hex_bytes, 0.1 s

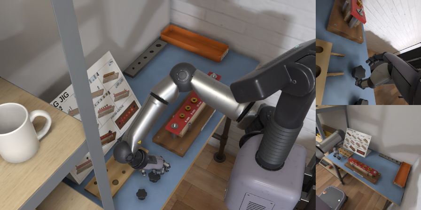R -9 1058 642, 0 100 0, 97 -1 26, 55, tips 13 5 104, 19 73 105, 5 74 105, -8 34 55. Base. Camera 1113, 0 74 67, 100 0 0

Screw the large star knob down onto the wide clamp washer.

800800800800800800512800800800800800800800800800800800800800800800
